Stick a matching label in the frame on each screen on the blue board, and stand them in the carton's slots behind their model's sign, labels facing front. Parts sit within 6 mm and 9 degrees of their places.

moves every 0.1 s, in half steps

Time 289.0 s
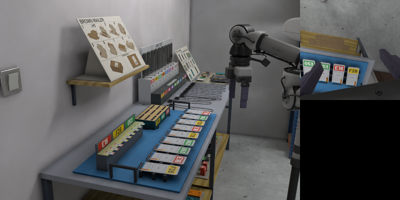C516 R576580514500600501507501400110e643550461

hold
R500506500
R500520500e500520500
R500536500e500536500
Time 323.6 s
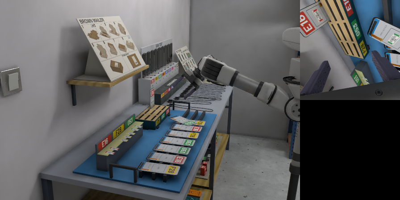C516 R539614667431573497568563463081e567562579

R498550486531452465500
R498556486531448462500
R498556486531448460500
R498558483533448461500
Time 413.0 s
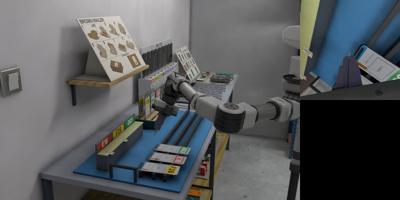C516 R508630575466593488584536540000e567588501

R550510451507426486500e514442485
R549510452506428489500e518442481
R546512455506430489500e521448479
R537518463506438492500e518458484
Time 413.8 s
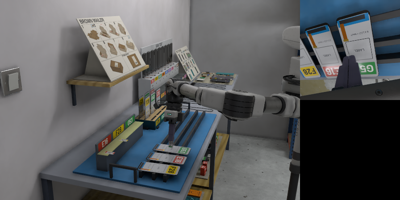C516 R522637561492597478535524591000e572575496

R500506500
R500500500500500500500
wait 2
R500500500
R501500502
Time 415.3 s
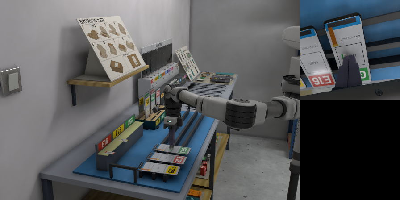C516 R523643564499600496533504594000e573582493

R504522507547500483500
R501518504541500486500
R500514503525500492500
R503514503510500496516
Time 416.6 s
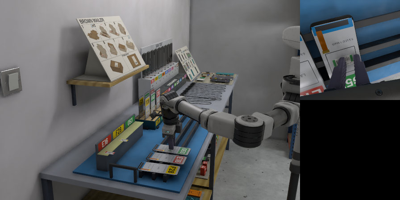C516 R524647566507598521532478592016e578594485

R504504507497500500500
R502498506493500501500
R500494500485500505500
R496494490477500510500
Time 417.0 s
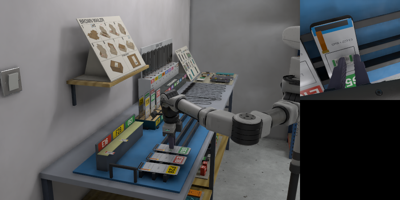C516 R524646567506599516533483593016e577592487

R494500481472500511500
R496510483477500507500
R496516490
R499512496496500501500
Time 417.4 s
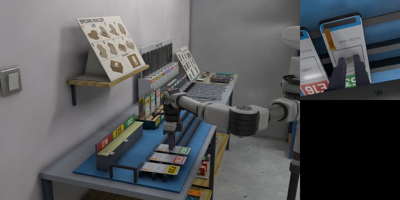C516 R523648564501600501533499594016e575587489

hold
R500498500
R502488499
R509482498502500506500
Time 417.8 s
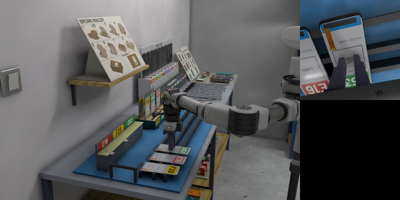C516 R523647564501600501533499594016e575586489

R517482496505500512540
R528486489507500520540
R538488486511500531540e557506440
R547492483513500536540e572516430
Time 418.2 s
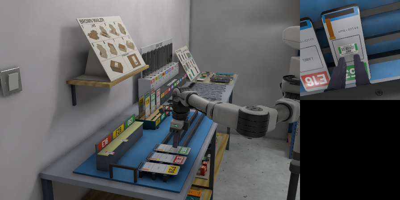C516 R529643562487599505533499594016e582586481

R547498483516500539540e580528431
R542504485514500538540
R536508487513500536537
R528506492509500529500
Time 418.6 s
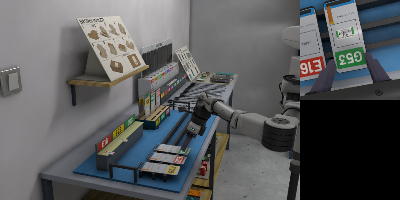C516 R536643560463592514533499594056e598591469

R519504494507500518500
hold
R502502499501500502500
hold
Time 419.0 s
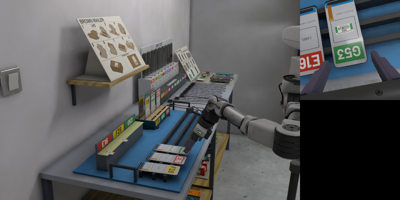C516 R540643559453586518534498594079e604594466

R500500500
hold
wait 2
R496508501
R493514501500502500500
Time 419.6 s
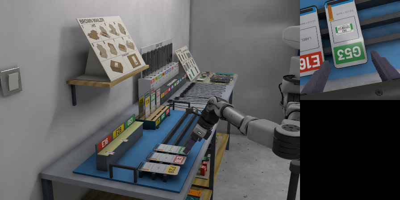C516 R539644559453586518534499594079e603595466

R490520504
R490520504
R490520504
R491516502500500500489
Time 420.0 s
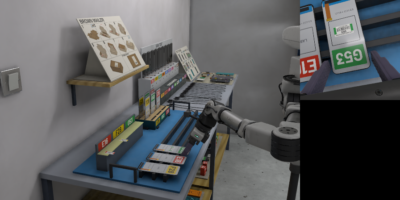C516 R537648560453587518534499594079e602597466

R494510502
hold
hold
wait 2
R500498500498500501496
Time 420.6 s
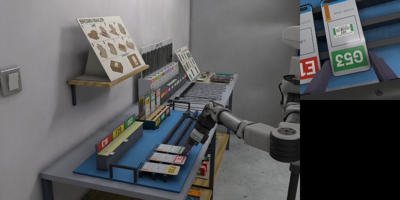C516 R537649560453587518534498594071e602598467

R500486500
R501472502496504501500
R501452504493508504500
R499440511487514506500
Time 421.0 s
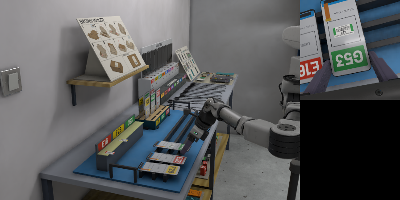C516 R537644560453586517537502593071e601594467

R498436528477526507500
R498440547465536512500
R498446562456546517500
R499448569452552518500
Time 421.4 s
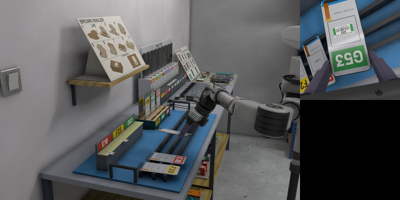C516 R536632568449585509556525579071e590579476

R499448572449554518500
R498448574450554519500
R496450578450554519500e447442591
R493452580450554519500e445472593
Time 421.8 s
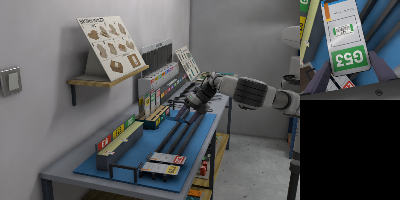C516 R536622583440580501574555538071e577562493

R491456587449556518500e442496592
R486458591449556520500e452488594
R485462595449554520500e456492596
R483464599449554520500e468482597
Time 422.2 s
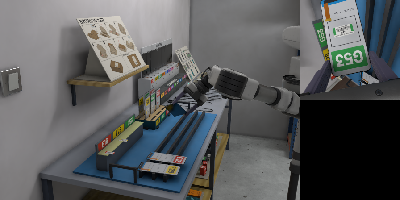C516 R533613601429570499570570486071e567560513

R481468604449554518500e473488595
R479470603449556518500e481490591
R477472605450556519500e481504582
R474476607450556519500e483512578
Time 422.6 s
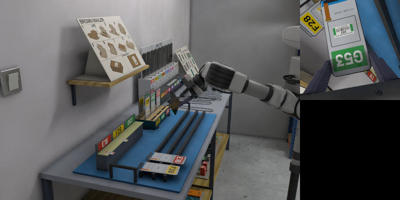C516 R529607622421561504546564438071e562558531

R474480610450556519500e484522580
R471482613448556519500e492510576
R468484615449556520500e496510575
R463488617450556519500e498514574
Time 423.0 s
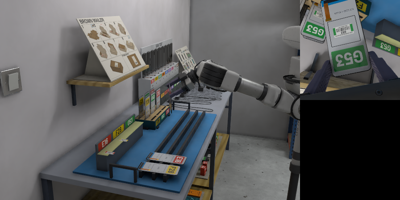C516 R523604645417554515508538408071e560561547

R462498612453552517500e501512568
R460506604456548517500e507504566
R464510587465540515500
R467512566474530509500
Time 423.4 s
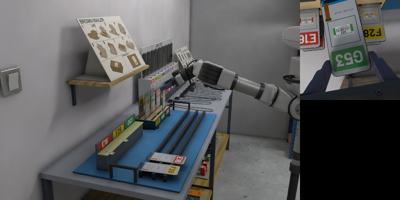C516 R515604666418551526473507404071e561563561

R470514542485518505500
R474516522494508502500
R487512509498504501500
hold
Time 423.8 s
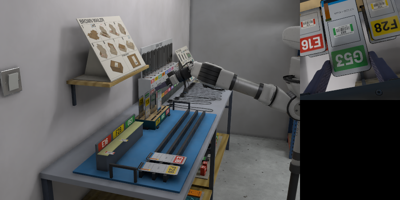C516 R510607673419550530465499406071e561564565

hold
hold
R499510498
R499520498
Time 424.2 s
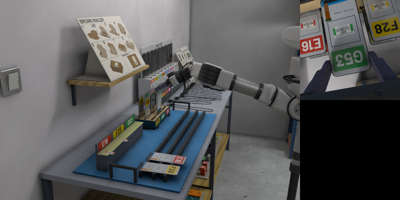C516 R510609672419550530465499406071e561565565

R499528498
R497532500
R500536500
R500536500
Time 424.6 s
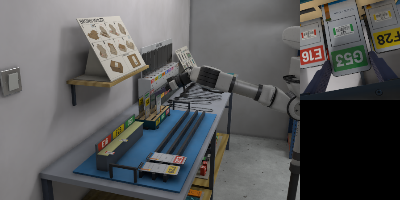C516 R510615672419550530465500406071e560568566

R500532500
R500526500
R500520500
R502518499
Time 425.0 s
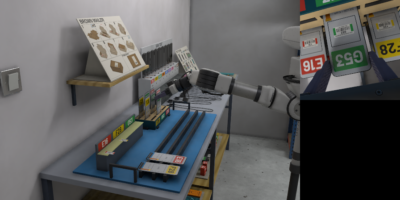C516 R510620672419550530465500406071e560570566

R500512500499498498500
hold
hold
hold
R502502499500500500510
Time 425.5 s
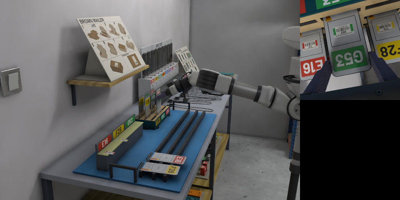C516 R510621672419551529466499406071e560571567

R502502499500500500505
hold
hold
hold
